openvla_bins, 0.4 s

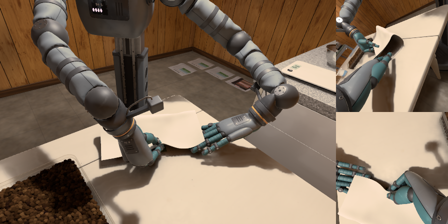R -27 94 561, 38 6 92, 13 98 -11, 0, tips 15 39 125, 23 49 125, 4 47 124, -12 43 120, -28 49 109. L 161 110 618, -12 83 54, 99 5 14, 27, tips 55 -104 75, 26 -141 101, 4 -151 105, -18 -145 97, -40 -124 85. Camera 1192, 6 -80 -60

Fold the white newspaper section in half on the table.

129 129 129 128 128 128 0 128 128 128 128 128 128 128 128 128 128 128 128 128 128 128 167 108 129 120 122 122 39 128 128 128 129 127 127 128 130 129 128 128 128 128 128 128
